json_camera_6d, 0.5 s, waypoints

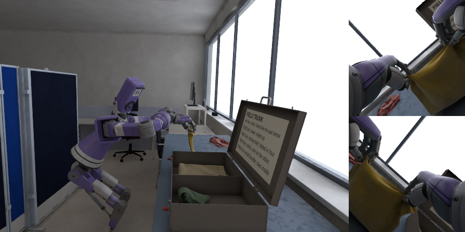R 128 113 1678, 49 86 12, 85 -50 13, 0, tips 16 46 122, 20 61 127, 2 56 125, -13 51 122. L 124 93 1852, 49 87 12, -86 46 21, 0, tips 19 -46 122, 31 -57 125, 4 -56 125, -12 -51 122. Base. Camera 543, 3 -99 -12
{"right": {"position": [0.128, 0.113, 1.678], "rotation": [-0.174, -0.038, 0.984, 0.854, -0.504, 0.132], "gripper": 0.000, "thumb": [0.016, 0.046, 0.122], "index": [0.020, 0.061, 0.127], "middle": [0.002, 0.056, 0.125], "ring": [-0.013, 0.051, 0.122]}, "left": {"position": [0.124, 0.093, 1.852], "rotation": [-0.128, 0.203, -0.971, -0.864, 0.458, 0.210], "gripper": 0.000, "thumb": [0.019, -0.046, 0.122], "index": [0.031, -0.057, 0.125], "middle": [0.004, -0.056, 0.125], "ring": [-0.012, -0.051, 0.122]}, "base": [0.000, 0.000, 0.000]}

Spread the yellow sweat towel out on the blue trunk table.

{"right": {"position": [0.085, 0.157, 1.683], "rotation": [-0.186, -0.055, 0.981, 0.913, -0.379, 0.152], "gripper": 0.000, "thumb": [0.020, 0.074, 0.105], "index": [0.020, 0.034, 0.115], "middle": [0.004, 0.045, 0.120], "ring": [-0.013, 0.051, 0.122]}, "left": {"position": [0.082, 0.137, 1.857], "rotation": [-0.137, 0.180, -0.974, -0.923, 0.334, 0.192], "gripper": 0.000, "thumb": [0.021, -0.075, 0.105], "index": [0.020, -0.037, 0.116], "middle": [0.005, -0.046, 0.120], "ring": [-0.012, -0.051, 0.122]}, "base": [0.000, 0.000, 0.000]}
